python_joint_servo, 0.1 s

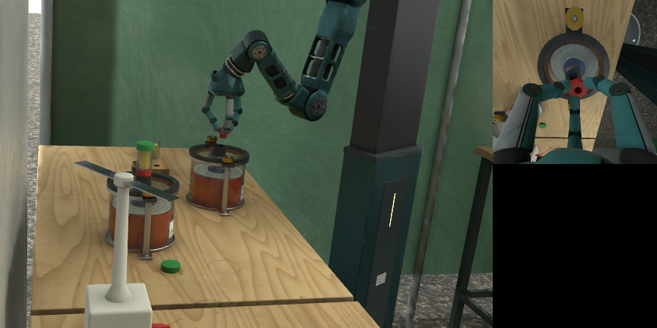R joints -83 11 125 -32 -105 -145, 178 342 212, 0 1 -100, -85 -52 0, 22, tips 0 -15 150, 21 12 152, -16 9 150. Torso joints 833. Base. Camera -1148 1630 660, 66 -70 -28, -70 -71 9
arm.servo_j([-1.451, 0.188, 2.182, -0.552, -1.840, -2.536])
arm.gripper.move(0.022)
arm.move_thumb(0.000, -0.015, 0.150)
arm.move_index(0.021, 0.012, 0.152)
arm.move_middle(-0.016, 0.009, 0.150)
torso.move(0.833)
base.move(0.000, 0.000, 0.000)

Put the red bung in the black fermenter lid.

arm.servo_j([-1.449, 0.189, 2.182, -0.551, -1.840, -2.537])
arm.gripper.move(0.007)
arm.move_thumb(0.001, 0.005, 0.138)
arm.move_index(-0.019, -0.010, 0.119)
arm.move_middle(0.016, -0.003, 0.129)
